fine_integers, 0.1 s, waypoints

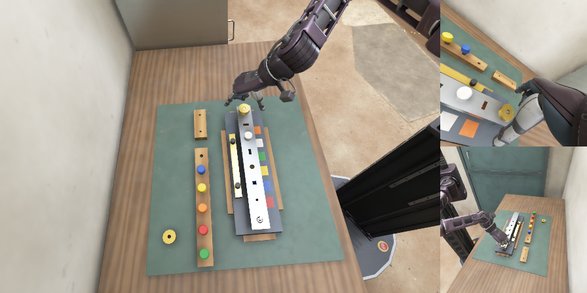R 315 -458 96, 0 0 -100, 71 -70 0, 60, tips 12 -10 103, 13 89 104, 5 37 66, -8 34 55, -18 33 50. Base. Camera 574 -167 599, -24 -40 -89, -82 56 -3
31527,-45759,9596,28958,12129,-26,6016,1249,-991,10337,1323,8872,10397,513,3698,6553,-785,3387,5545,-1802,3284,4987,0,0,0

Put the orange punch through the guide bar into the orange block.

31510,-45735,9579,28846,12357,-38,5827,1246,-586,10384,1271,8646,10428,526,3584,6324,-787,3351,5508,-1781,3296,4900,14,10,11
